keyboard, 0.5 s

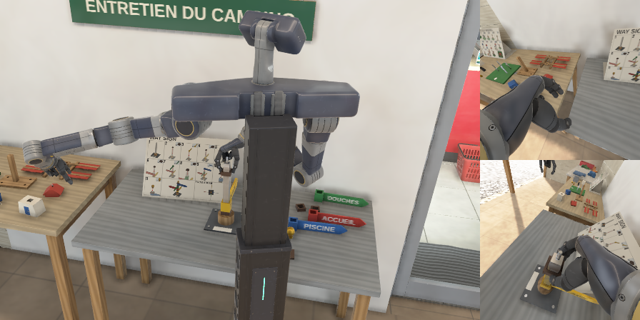R -28 932 1622, -8 92 -37, -98 0 21, 36, tips 15 18 125, 24 68 126, 6 69 125, -10 43 57, -22 42 52. L -630 899 1473, 38 90 20, 47 0 -88, 56, tips 15 -12 125, 24 -82 125, 6 -83 125, -10 -40 66, -21 -40 59. Base. Camera 1938, 1 48 88, 100 -3 0

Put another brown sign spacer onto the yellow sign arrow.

R> f98 x16 thumb 0 3 -1 index 0 -1 0 middle 0 -2 0 ring 0 1 -1
